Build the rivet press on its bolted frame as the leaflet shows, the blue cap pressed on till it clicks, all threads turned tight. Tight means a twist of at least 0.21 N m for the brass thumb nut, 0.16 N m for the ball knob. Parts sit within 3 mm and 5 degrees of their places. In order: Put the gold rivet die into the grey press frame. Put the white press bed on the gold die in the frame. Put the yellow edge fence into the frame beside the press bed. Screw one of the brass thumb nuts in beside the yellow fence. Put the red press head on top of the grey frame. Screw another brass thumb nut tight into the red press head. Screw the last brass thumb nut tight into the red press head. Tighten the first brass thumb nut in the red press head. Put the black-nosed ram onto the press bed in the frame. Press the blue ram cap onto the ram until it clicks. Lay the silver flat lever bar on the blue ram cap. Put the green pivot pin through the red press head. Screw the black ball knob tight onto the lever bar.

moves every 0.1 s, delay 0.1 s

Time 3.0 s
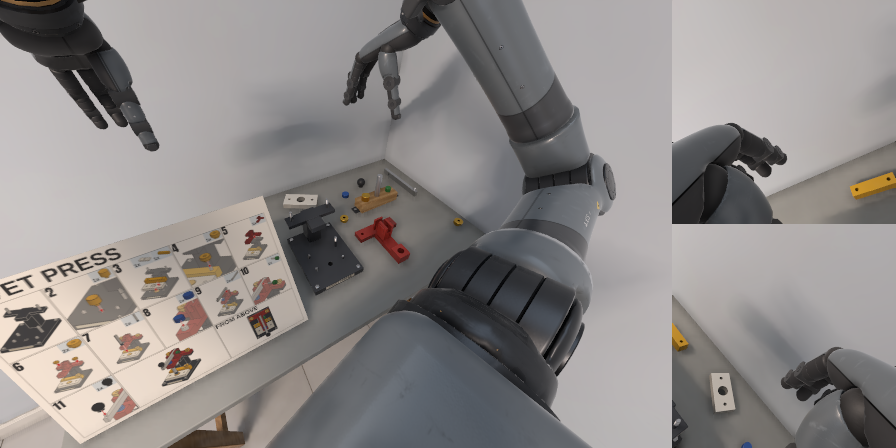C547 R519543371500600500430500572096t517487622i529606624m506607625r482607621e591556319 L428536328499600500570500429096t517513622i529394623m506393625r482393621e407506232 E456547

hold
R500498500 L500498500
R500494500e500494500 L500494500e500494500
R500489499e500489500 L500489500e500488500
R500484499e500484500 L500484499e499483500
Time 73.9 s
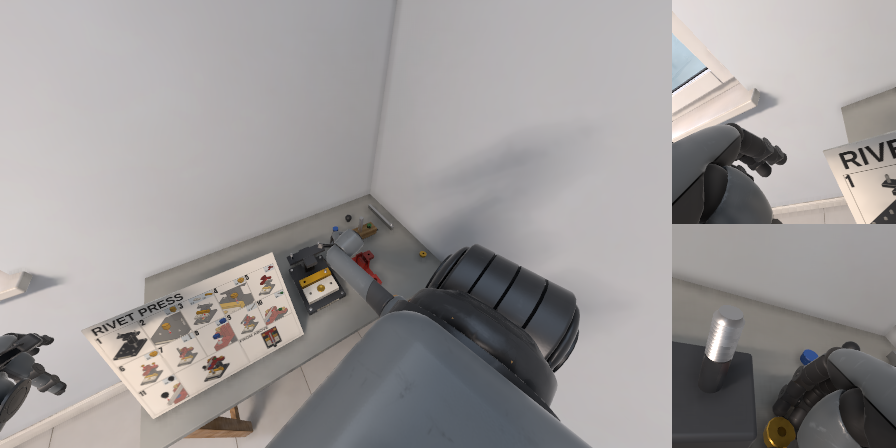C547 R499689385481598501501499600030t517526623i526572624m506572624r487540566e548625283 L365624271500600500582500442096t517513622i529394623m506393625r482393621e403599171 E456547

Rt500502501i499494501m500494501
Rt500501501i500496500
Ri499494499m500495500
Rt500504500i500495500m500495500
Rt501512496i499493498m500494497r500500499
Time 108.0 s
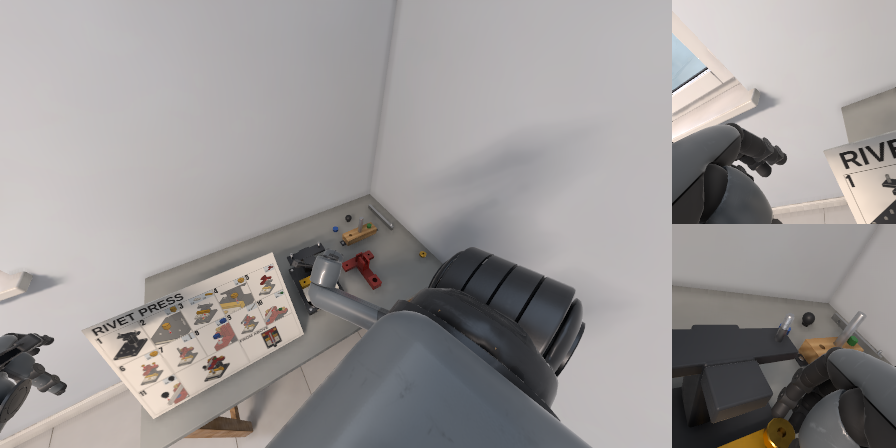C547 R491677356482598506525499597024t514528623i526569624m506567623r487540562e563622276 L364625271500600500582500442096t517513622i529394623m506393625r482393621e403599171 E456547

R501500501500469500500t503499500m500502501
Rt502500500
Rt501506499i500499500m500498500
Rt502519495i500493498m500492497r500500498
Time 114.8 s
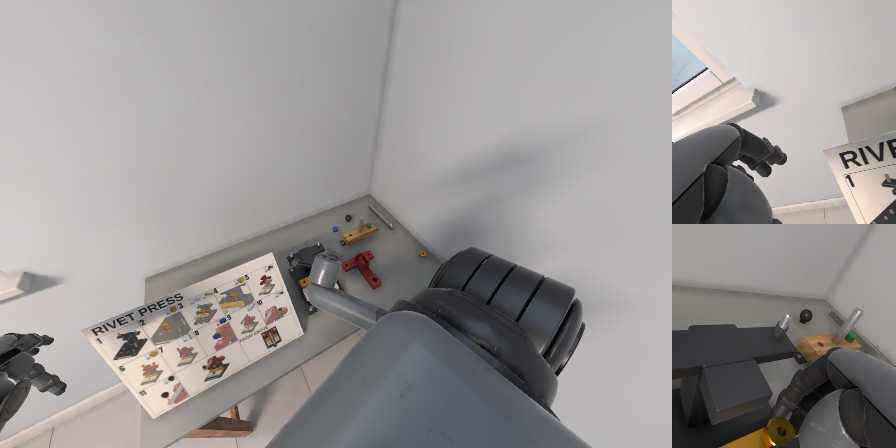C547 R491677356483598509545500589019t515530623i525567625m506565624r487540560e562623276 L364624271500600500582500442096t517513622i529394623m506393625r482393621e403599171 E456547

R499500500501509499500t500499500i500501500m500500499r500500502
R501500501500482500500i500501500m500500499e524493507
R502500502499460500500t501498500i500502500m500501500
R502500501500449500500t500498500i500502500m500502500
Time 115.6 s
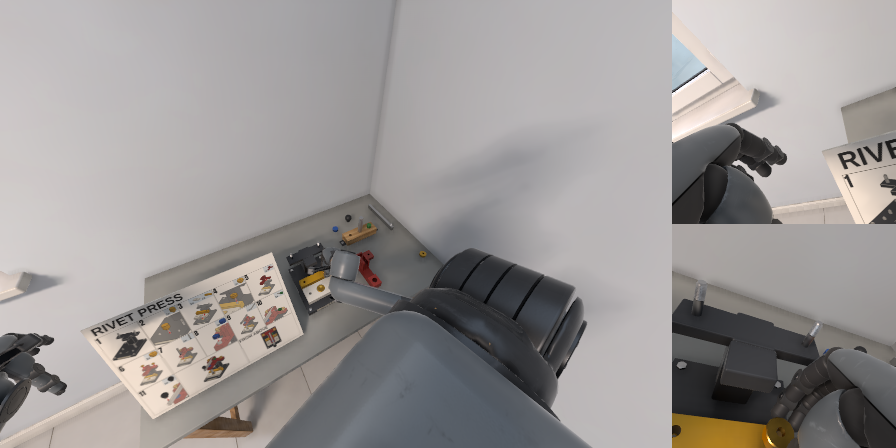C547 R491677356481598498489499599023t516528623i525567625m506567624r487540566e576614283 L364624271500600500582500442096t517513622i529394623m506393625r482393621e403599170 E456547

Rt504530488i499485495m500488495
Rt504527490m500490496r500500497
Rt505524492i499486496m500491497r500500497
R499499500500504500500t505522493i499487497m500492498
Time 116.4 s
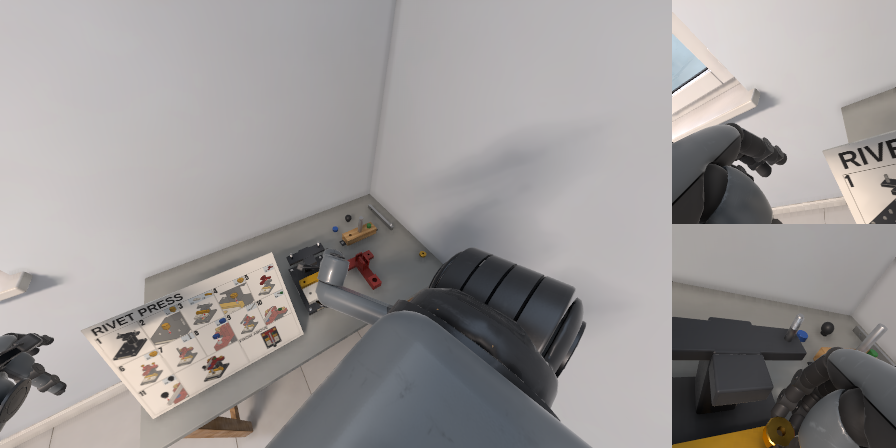C547 R491677356481598506528500596019t515530623i525567625m506564624r487540559e568620278 L364624271500600500582500442096t517513622i529394623m506393625r482393621e403599171 E456547

R498500500501532500500t501503500i500498500m500499500r500500501
R499500501500509500500t500499500i500501500m500499500
R501500501500481500500m500500499e524493507
R502500501500459499500t501499500i500502500m500501500
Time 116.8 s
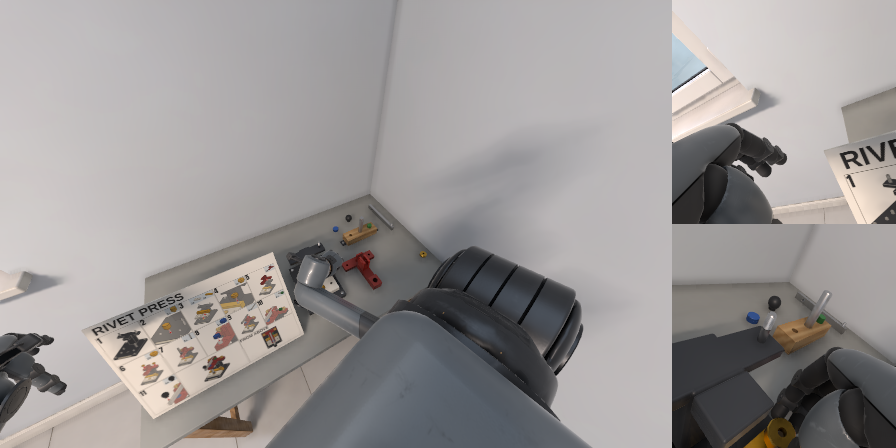C547 R491677356484598512557500582023t514528624i525568625m506566624r487540559e552626273 L365625271500600500582500442096t517513622i529394623m506393625r482393621e404599171 E456547

R502500501500449499500t500499500i500503500m500502500e558475521
R501500501500451500500t502501500i500497500m500502501r500500507
R501500501500470501500t502506499i500496499m500499500
Rt503516496i499491498m500494498r500500503
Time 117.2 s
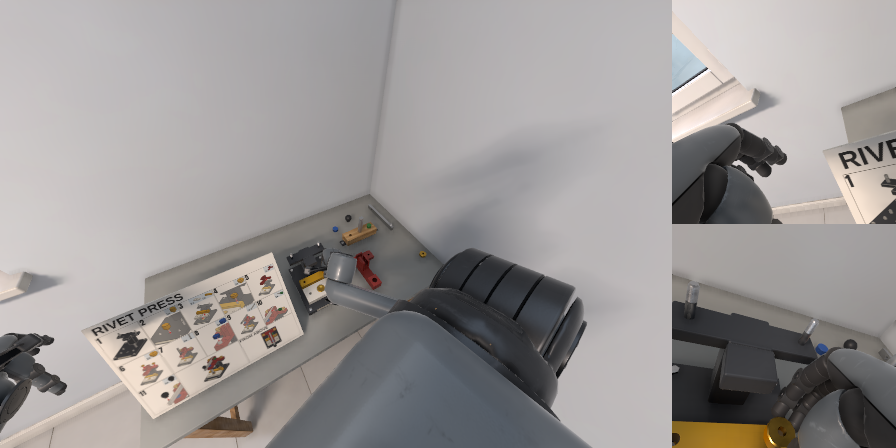C547 R491677356481598500492499600024t516527624i525568625m506568624r487540563e573616281 L364624271500600500582500442096t517513622i529394623m506393625r482393621e403599171 E456547

Rt503525491i499488496m500489496r500501498
R499499500500504500500t503526491i499487496m500490496r500500497
R499499500500521500500t503523492m500491497r500500497e479515487
R498499500500540500500t503519494i499489497m500493497r500500497
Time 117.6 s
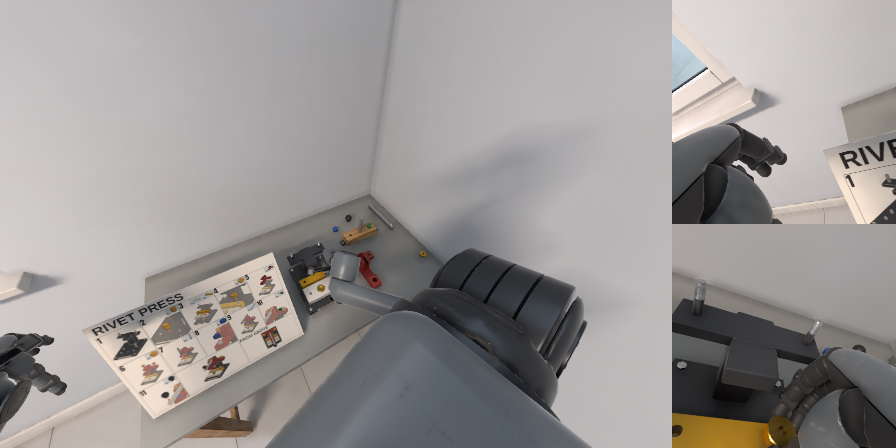C547 R491677356481598500495499600019t515531623i525567624m506565623r487541563e576615282 L364625271500600500582500442096t517513622i529394623m506393625r482393621e403599171 E456547

R498499500500550500500t504519494m500493498e443527478
R498499499500549500500t503514496i499493498m500495498
R498499500501531500500t501505499i500498500m500498500r500500501e464510497
R499499501501509500500t500499500i500501500m500500499e493501505
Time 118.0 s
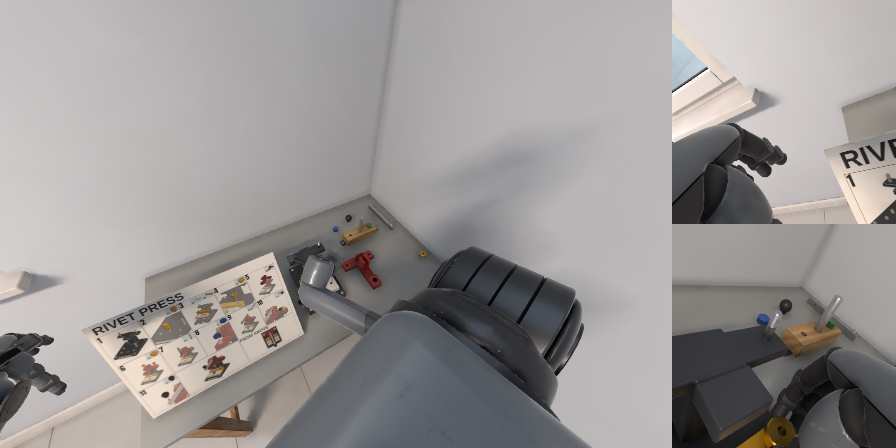C547 R491677356484598511558500582020t515530623i525567624m506566624r487541560e556625274 L365625271500600500582500442096t517513622i529394623m506393625r482393621e404599171 E456547

R501499501500481500500i500501500m500500499
R502500501500460499500t501499500i500502500m500501500r500500501e549483513
R502500501500450499500t501499500i500503500m500502500
R502500501500451500500t502500500i500498500m500502501r500500505
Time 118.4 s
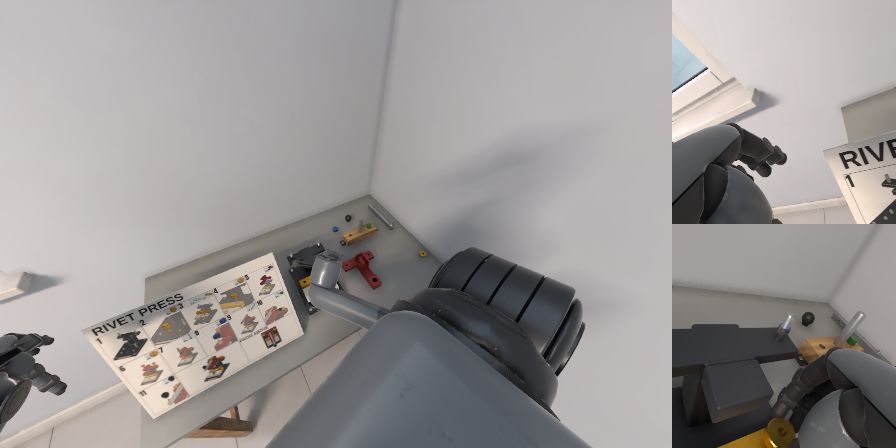C547 R491677356482598506526499597024t515528623i526569625m506567624r487541562e563622277 L364625271500600500582500442096t517513622i529394623m506393625r482393621e403599171 E456547

R501500501500469501500t502506499m500499500
Rt503518495i499491498m500493498r500500502
Rt504530489i499486496m500487495r500500497
R499499500500504500500t504532487i499484495m500487495r500500497
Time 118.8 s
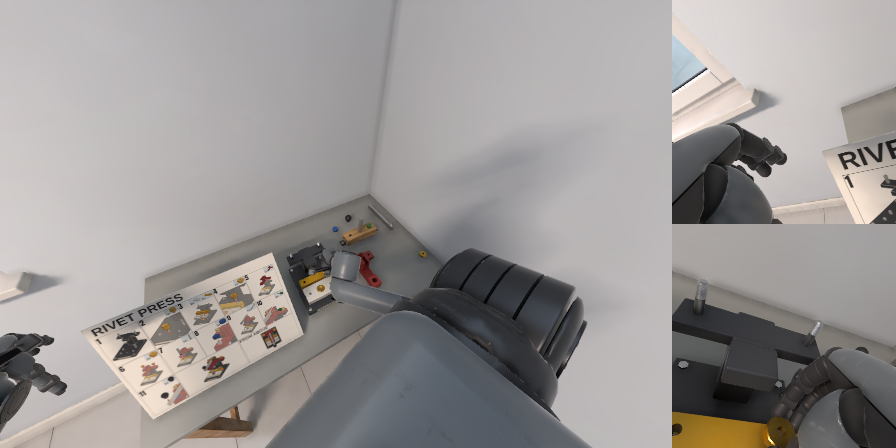C547 R491678356481598499489499599020t516530623i525568624m506566623r487541565e577614283 L364625271500600500582500442096t517513622i529394623m506393625r482393621e403599170 E456547

R499499500500521500500t504529488r500500497e480515488
R498499500500540500500t504526490i499486495m500490496r500500497
R498499500500550500500t505523492i499488496m500492497e444528479
R498499500500549500500t504516495i499492498m500495498
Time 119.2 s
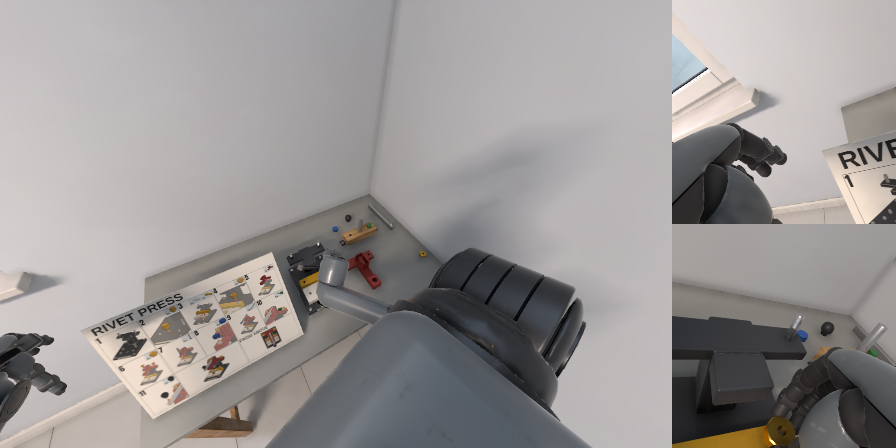C547 R491677356481598506528500596018t514531623i525567624m506564623r487541561e568620278 L364624271500600500582500442096t517513622i529394623m506393625r482393621e403599171 E456547

R498499500501531500500t502506499i500498500m500498500r500500501
R499499500501509499500t501500500i500501500m500500499r500500502
R501499502500481500500t500499500i500501500m500500499
R502500502500459500500t500499500i500502500m500501500e549483512
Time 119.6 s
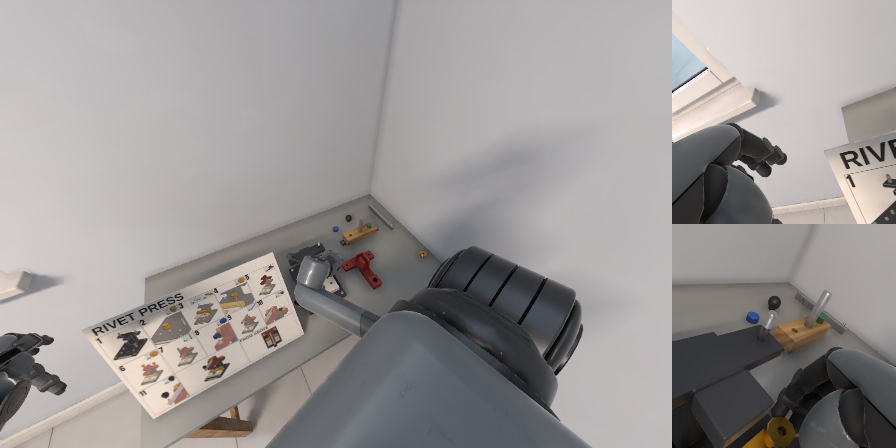C547 R491677356484598512557499582022t514529623i525569625m506566624r487540562e553625274 L365624271500600500582500442096t517513622i529394623m506393625r482393621e404599171 E456547

R502500501500450500500t500499499i500502500m500502500
R502500501500451500500t502501500i500498500m500503501r500500505e553469528
R501499501500469500500t503506499m500500501r500500504
Rt504519495i499491498m500493498r500500501
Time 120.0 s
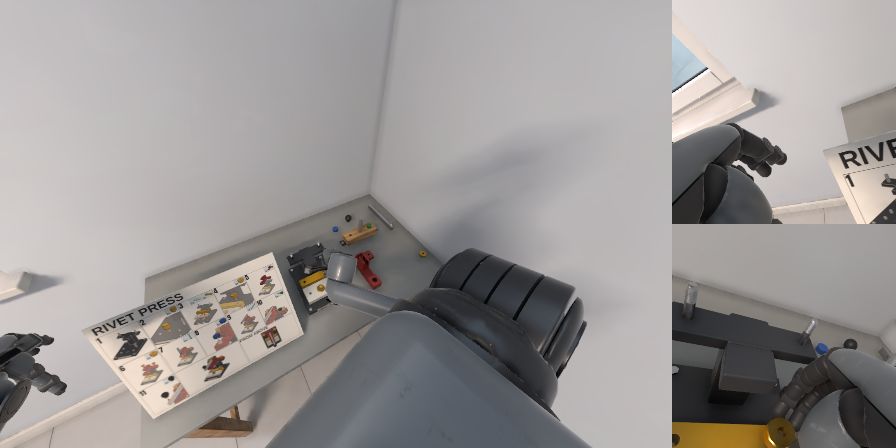C547 R491677356481598500492499600025t515528623i526569625m506568624r487540565e574616282 L364624271500600500582500442096t517513622i529394623m506393625r482393621e403599171 E456547

Rt504531488i499485495m500486495r500500497
R499500500500504500500t505534485i499483494m500485494
R499500500500522500500t505530488i499484495m500488495r500500497
R499500500500540501500t505528489i499486496r500500497e458527475
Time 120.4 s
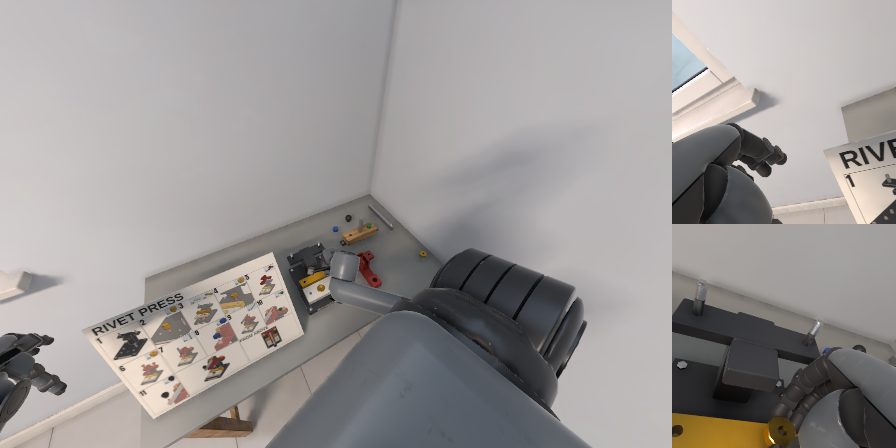C547 R491677356481598500495499600018t515531623i525567624m506565623r487540563e577614284 L365624271500600500582500442096t517513622i529394623m506393625r482393621e403599171 E456547

R499500500500550500500t505525490i499487496m500490496
R498499500500549500500t503519494i499491498m500493498
R498499500501531499500t501507498i500497499m500498499r500500501
R500500500501508499500t500499500i500501500m500501500
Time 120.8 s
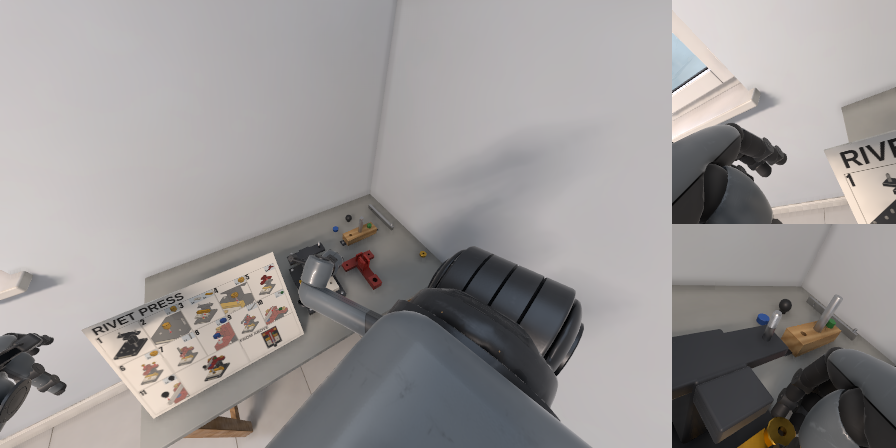C547 R491677356484598511558500582019t515531623i525567624m506566624r487540560e556625274 L365624271500600500582500442096t517513622i529394623m506393625r482393621e404599171 E456547

R501500501500481500500i500501500e525493506
R502500502500460500500t501498500i500502500m500501500r500500501
R503500502500450500500t500498500i500502500m500502500e558474521
R502500501500451500500t502500500i500498500m500502501r500500505
